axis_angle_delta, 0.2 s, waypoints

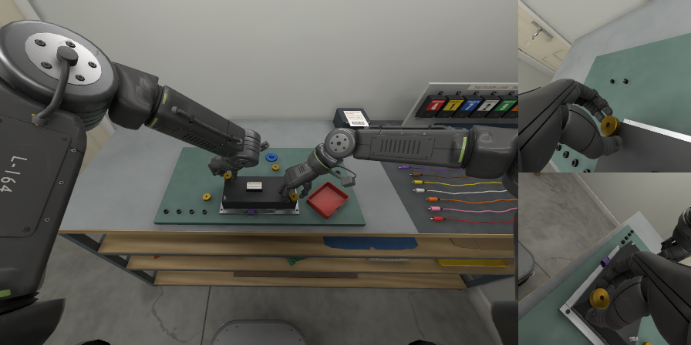R 455 -102 89, 1 -2 -100, -14 99 -2, 28, tips 14 18 105, 20 59 105, 5 59 106, -9 35 47, -18 35 43. L 533 97 90, -1 1 -100, -65 -76 0, 29, tips 13 -18 104, 20 -60 105, 5 -60 106, -9 -36 47, -18 -35 43. Base. Head 0 49. Camera 132 -2 562, 66 0 -75, 0 -100 0

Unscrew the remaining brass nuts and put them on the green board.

right position: 0.0 0.1 0.1; rotation: 0.02 0.00 -1.00 28.0; gripper: 3.3; thumb: -0.1 -0.2 0.0; index: 0.0 0.2 0.0; middle: 0.1 0.3 0.0; ring: 0.0 -0.1 0.5; little: 0.0 -0.2 0.5
left position: 0.0 0.0 0.0; rotation: -0.02 0.00 -1.00 26.5; gripper: 3.2; thumb: -0.1 0.1 0.0; index: 0.0 -0.1 0.0; middle: 0.0 -0.3 -0.1; ring: 0.0 0.2 0.6; little: 0.0 0.2 0.5
base: 0.0 0.0 0.0
head: -0.1 0.0
